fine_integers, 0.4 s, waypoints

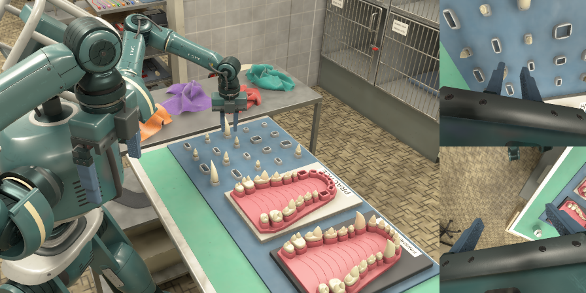R 299 -186 477, 0 0 -100, 0 100 0, 110. L 231 542 115, 0 -1 -100, 93 37 0, 28. Base. Camera 654 -656 910, -29 77 -57, 94 35 -1
29920,-18564,47724,2,-31410,9,11000,23083,54156,11497,17607,25963,-66,2824,0,0,0

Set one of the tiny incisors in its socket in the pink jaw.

29930,-18577,47742,0,-31417,2,11000,14167,57983,7308,12127,28977,-3,2824,-14,-5,0
